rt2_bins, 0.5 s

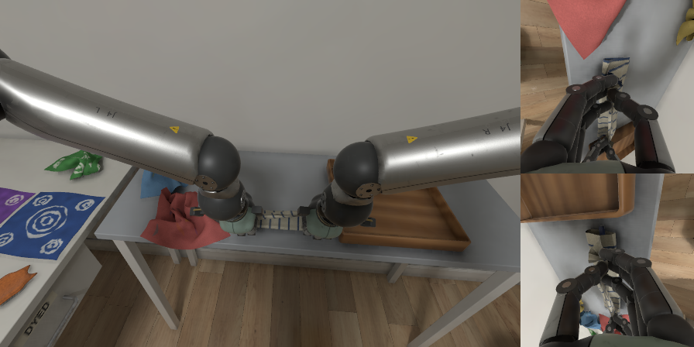R 542 -91 54, 51 5 -86, -86 4 -51, 0, tips 0 -8 144, 23 -2 144, 0 8 148, -23 -5 145. L 535 79 54, 51 -6 -86, 86 2 51, 0, tips 0 9 145, 23 5 144, 0 -7 148, -23 2 144. Base. Camera 139 8 550, 75 7 -65, 9 -100 0

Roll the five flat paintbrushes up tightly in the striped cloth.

0 115 128 119 128 112 126 255 128 128 128 128 128 128 128 128 128 128 128 128 118 128 119 129 112 129 255 128 128 128 128 128 128 128 128 128 128 128 128 128 128 128
